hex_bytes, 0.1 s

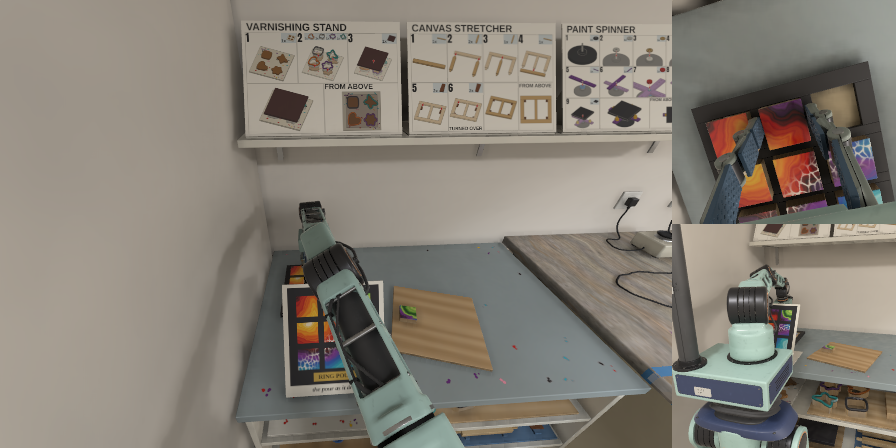R -83 663 765, -1 98 21, 100 0 7, 56. Base. Camera 1585, 0 52 85, 100 0 0

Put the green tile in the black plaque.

81A8047C1800800800989800800800
